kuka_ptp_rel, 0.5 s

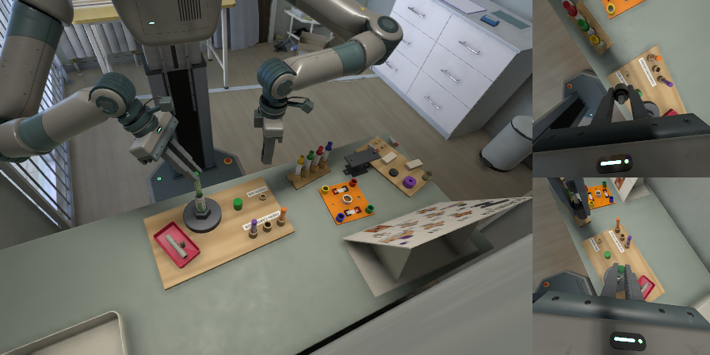R joints 40 36 -47 131 -126 87 14, 519 -72 239, 30 46 -83, 84 -54 1, 15. L joints 75 38 -88 121 -105 90 154, 493 148 204, 1 0 -100, 95 -32 1, 31. Torso joints 811. Base. Camera 992 -122 847, -53 29 -80, 39 92 8

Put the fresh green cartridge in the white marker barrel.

R: PTP_REL {A1 -0.30, A2 0.08, A3 -0.06, A4 0.02, A5 -0.25, A6 -0.22, A7 -0.11}
R: GRIP(10.8)
L: PTP_REL {A1 0.01, A2 -0.02, A3 0.00, A4 0.05, A5 0.00, A6 0.03, A7 0.07}
L: GRIP(0.0)
